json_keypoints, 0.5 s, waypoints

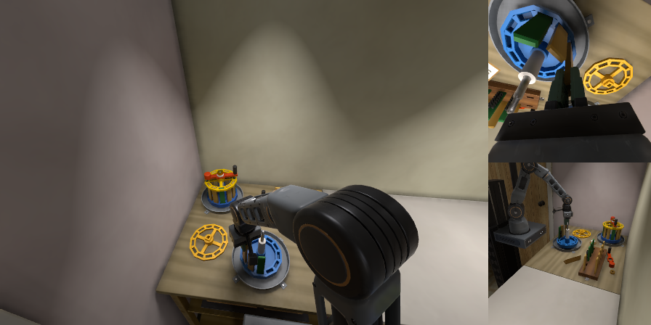R 362 217 164, 0 0 -100, -51 86 0, 8. Base. Camera 27 177 769, 80 10 -59, 12 -99 0
{"arm": {"points": [361.6, 216.9, 284.2, 368.9, 204.5, 164.2, 354.7, 228.6, 164.1]}, "base": [0.0, 0.0, 0.000]}

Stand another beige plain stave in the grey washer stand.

{"arm": {"points": [361.7, 217.1, 257.9, 367.0, 208.2, 137.9, 356.8, 225.4, 137.8]}}
